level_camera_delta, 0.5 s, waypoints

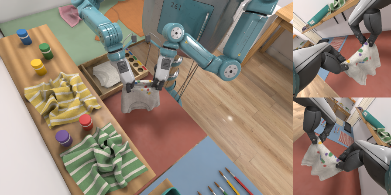R 0 622 425, 13 99 5, 37 0 -93, 3, tips 15 32 125, 21 49 125, 4 51 125. L 105 622 444, -14 99 0, 1 0 100, 3, tips 16 -34 125, 22 -51 126, 4 -53 124. Base. Camera 866, 10 85 52, 99 -11 0

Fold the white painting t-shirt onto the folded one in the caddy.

R500500501500500500497t504532487i497480490m501491495 L500500501500500500497t502470488i497522489m501506497 B451481338
